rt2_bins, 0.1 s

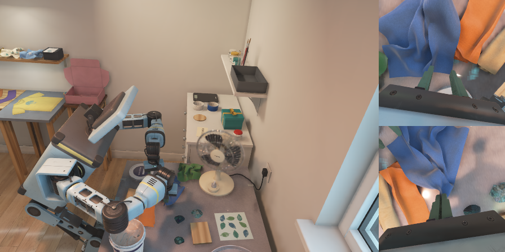R 538 -134 54, -1 20 -98, 100 0 0, 2. L 452 27 44, 3 -10 -99, -96 -30 0, 40. Base. Camera 631 -1145 1129, 0 86 -52, 100 3 6

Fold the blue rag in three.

0 128 128 128 128 128 128 248 128 127 128 128 128 129 163 128 128 128
